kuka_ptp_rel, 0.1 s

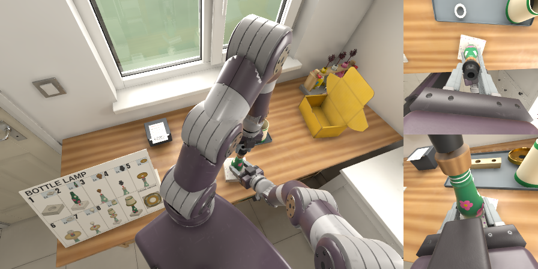R joints -42 58 63 43 -46 -50 13, 362 246 71, 15 87 -47, 99 -17 0, 55. L joints 11 30 7 128 0 15 -135, 362 250 223, 0 0 -100, 83 -56 0, 38. Torso joints 903. Base. Head 50 56. Camera -12 56 897, 36 43 -83, 76 -64 0

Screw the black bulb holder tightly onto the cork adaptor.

R: GRIP(42.7)
L: PTP_REL {A1 -0.03, A2 -0.27, A3 0.22, A4 -0.12, A5 0.13, A6 0.16, A7 11.91}
